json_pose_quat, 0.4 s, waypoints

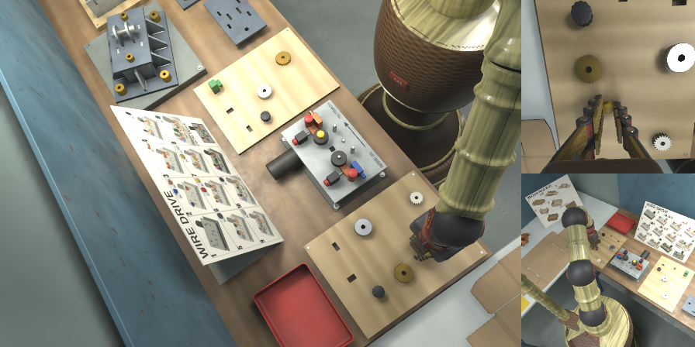R 529 338 21, 0 0 -100, -18 -98 0, 16. Camera 776 287 1007, -11 -33 -94, -72 68 -15
{"arm": {"position": [0.529, 0.338, 0.021], "rotation": [0.001, -0.996, 0.088, 0.000], "gripper": 0.016}}

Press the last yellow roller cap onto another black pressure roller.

{"arm": {"position": [0.527, 0.322, 0.069], "gripper": 0.009}}
